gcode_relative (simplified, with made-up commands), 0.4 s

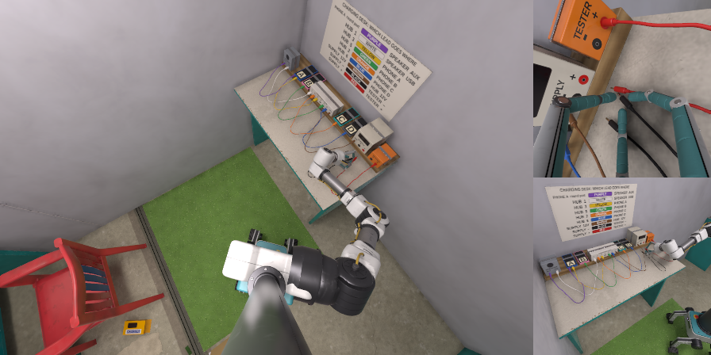R 684 -330 20, 45 -62 -64, -38 52 -77, 23, tips 0 -18 200, 15 9 199, -15 9 199. Base. Camera 30 -2 1141, 35 10 -93, 24 -97 -1

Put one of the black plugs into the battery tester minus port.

G91 G1 X-0.5 Y0.0 Z-4.3 A0.0 B0.0 C0.0 S9.7
M100 (thumb) 0.0 8.2 0.0
M100 (index) -5.9 -3.7 0.6
M100 (middle) 5.6 -3.6 0.8
